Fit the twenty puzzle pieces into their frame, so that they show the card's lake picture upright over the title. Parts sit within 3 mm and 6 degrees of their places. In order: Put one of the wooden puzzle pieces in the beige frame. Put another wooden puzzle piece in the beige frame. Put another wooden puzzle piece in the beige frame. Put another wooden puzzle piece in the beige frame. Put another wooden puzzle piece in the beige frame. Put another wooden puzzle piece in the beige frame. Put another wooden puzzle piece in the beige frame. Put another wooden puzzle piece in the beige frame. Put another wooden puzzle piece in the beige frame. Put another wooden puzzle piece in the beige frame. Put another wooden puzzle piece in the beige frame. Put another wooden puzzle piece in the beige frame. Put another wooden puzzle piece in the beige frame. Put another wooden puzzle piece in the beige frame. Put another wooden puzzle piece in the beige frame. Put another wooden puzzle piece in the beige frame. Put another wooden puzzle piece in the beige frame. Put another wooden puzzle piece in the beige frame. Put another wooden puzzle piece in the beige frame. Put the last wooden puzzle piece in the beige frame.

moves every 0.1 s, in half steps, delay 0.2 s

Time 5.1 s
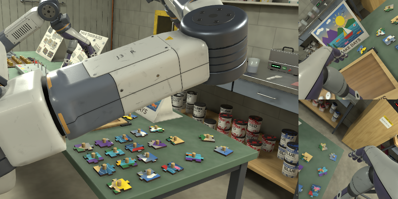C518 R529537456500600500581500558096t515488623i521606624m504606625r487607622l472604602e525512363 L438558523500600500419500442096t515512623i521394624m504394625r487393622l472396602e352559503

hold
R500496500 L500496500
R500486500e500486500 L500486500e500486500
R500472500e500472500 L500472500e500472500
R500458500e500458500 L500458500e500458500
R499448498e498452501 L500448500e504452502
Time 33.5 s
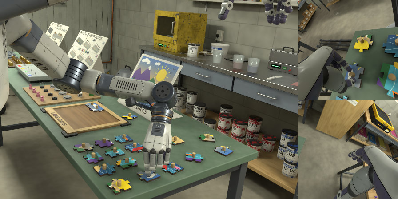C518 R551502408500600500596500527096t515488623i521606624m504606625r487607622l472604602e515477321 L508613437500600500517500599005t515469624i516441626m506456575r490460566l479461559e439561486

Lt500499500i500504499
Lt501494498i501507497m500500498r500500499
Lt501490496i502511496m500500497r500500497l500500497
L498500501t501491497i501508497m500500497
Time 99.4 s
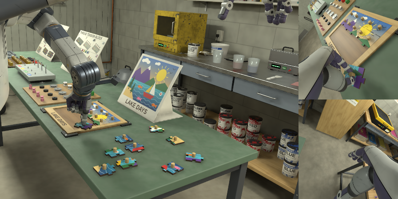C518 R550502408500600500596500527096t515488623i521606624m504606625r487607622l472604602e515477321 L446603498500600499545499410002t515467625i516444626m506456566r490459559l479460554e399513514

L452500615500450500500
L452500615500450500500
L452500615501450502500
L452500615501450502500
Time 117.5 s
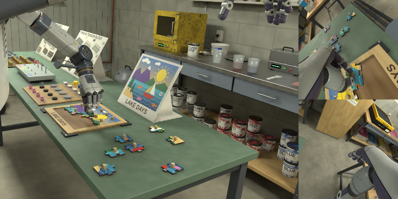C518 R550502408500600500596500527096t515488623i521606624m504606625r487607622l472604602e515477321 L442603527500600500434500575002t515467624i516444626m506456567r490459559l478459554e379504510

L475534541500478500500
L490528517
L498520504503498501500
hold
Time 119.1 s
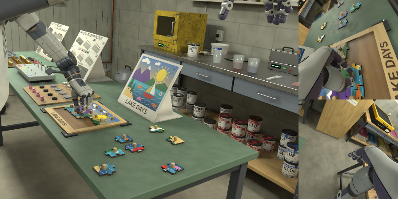C518 R550502408500600500596500527096t515488623i521606624m504606625r487607622l472604602e515477321 L435612539501600497418502557002t515467624i516444626m506456567r490459559l478459554e383508512

Lt501495499i501504499
L500502500t500498500i500501500
Lt500501500i500499500
L500500500t500503500i500497500
L502488499t500506500i499495500
L509472499t500512500i499486499m500501503r500500502l500501502
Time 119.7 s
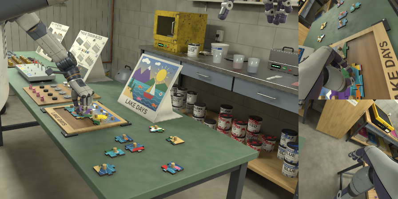C518 R550501408500600500596500527096t515488623i521606624m504606625r487607622l472604602e515477321 L435612539501600497418502557004t515468624i516443626m506456567r490459559l478459554e383508512

L529458493t500507500i499489499m500502504l500501504
L555456485501502502500t500502500m500501504r500500502
L586466478r500500502l501501503
L613482474503504501500m500500502l501500501
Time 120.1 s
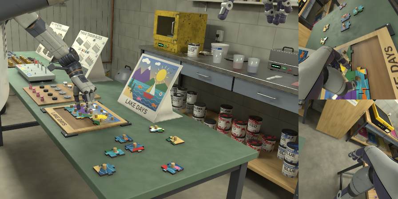C518 R550501408500600500596500527096t515488623i521606624m504606625r487607622l472604602e515477321 L440605538501600498418502557018t515477624i515430625m506458571r490459562l478460557e380505511

L628494471i500501500m500500502r500500502l501500501
L630500470500504500500r500500502l500500501
L628500468500504500500m500499502
L627500467502504499500r500500502
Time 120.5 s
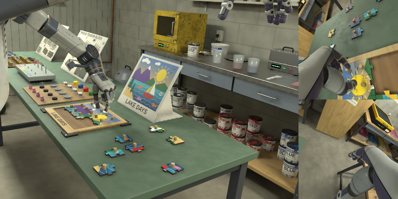C518 R551502408500600500596500527096t515488623i521606624m504606625r487607622l472604602e515477321 L464603533500600498419501559017t515476624i515430625m506458573r490459564l479461559e390511513

L628498468502504499500r500501501e593528502
L628500468502504499500
L630502470503504501500
L621508468503504501500
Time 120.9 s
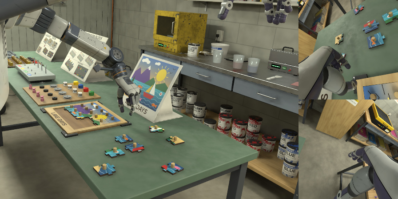C518 R550501408500600500596500527096t515488623i521606624m504606625r487607622l472604602e515477321 L487603527500600499421501561017t515476624i515431625m506457574r490460566l479461560e403517514

L603516474
L576524480502502499500
L544526490
L517520496
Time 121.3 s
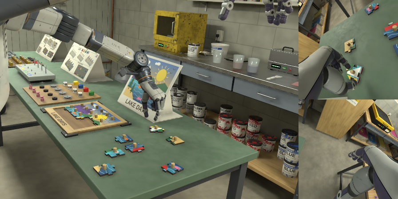C518 R551502408500600500596500527096t515488623i521606624m504606625r487607622l472604602e515477321 L511606522500600500423500563017t515476624i515431625m506457574r490460566l479461560e428524510

L501512502
hold
hold
hold
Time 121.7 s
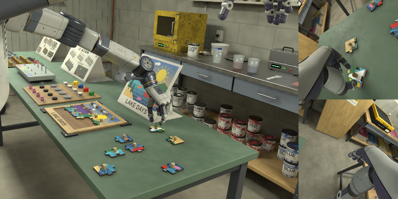C518 R550502408500600500596500527096t515488623i521606624m504606625r487607622l472604602e515477321 L514609521500600500423500563017t515476624i515431625m506457574r490460566l479461560e431526508

L501512497t500495500i500503500
L502522496
L503526498t500495500i500503500
L501520502t500496500i500503500
L500514500t500496500i500503500
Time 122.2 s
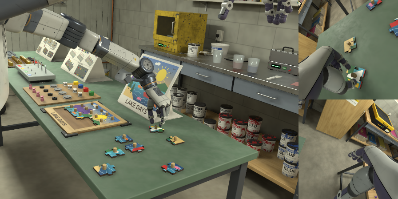C518 R550502408500600500596500527096t515488623i521606624m504606625r487607622l472604602e515477321 L514611521500600500423500564013t515472624i516433625m506457574r490460566l479461560e432527508

Lt500496500i500504500
Lt499496500i500504500
Lt499495500i500504500
Lt500495500i500504500
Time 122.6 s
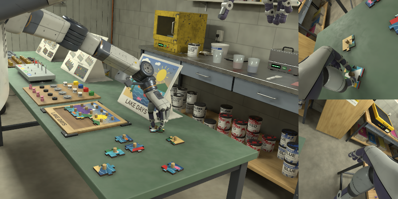C518 R550501408500600500596500527096t515488623i521606624m504606625r487607622l472604602e515477321 L514614521500600500423500563005t516467625i516437625m506457574r490460566l479461560e433529507

Lt500495500i500504500
Lt500498499i500501499
L498494501t500494498i501505498m500500499r500500499l500500499
L497478499t501490496i502509497m500500497r500500497l501500497
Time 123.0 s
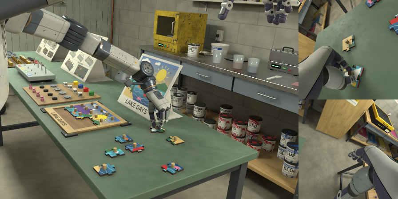C518 R550501408500600500596500527096t515488623i521606624m504606625r487607622l472604602e515477321 L514613521500600500423500563001t515464625i516440626m506457574r490460566l479461560e433529507

L485458503500498500500t501489496i502511497
L460448505500492500500m500500497r500500497l501499497
L427454511500486500500m500500497r500500497
L400472512499480498500m500500497l500500498
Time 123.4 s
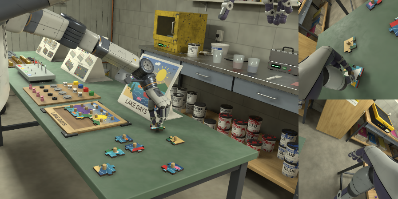C518 R551502408500600500596500527096t515488623i521606624m504606625r487607622l472604602e515477321 L512608521500600500422500563000t515463624i516441625m507456572r491460563l479461557e426524510

L385488515497476499500m500500497r500500497l500500498
L378496515498472501500
L378498515498472501500m500500497r499499497l500499498
L378500515500474500500
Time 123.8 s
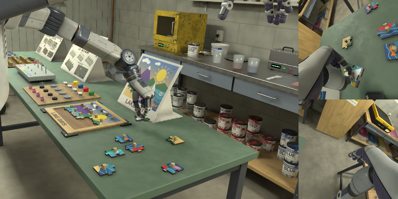C518 R550501408500600500596500527096t515488623i521606624m504606625r487607622l472604602e515477321 L492603524500600500414500551000t515463624i516441625m507456568r491460559l479460554e403515514

L379500517500474500500m500500497l500499498
L379500517500474500500
L379502517498476501500m500499498r500499499l500499499
L382506515498476501500e422464473
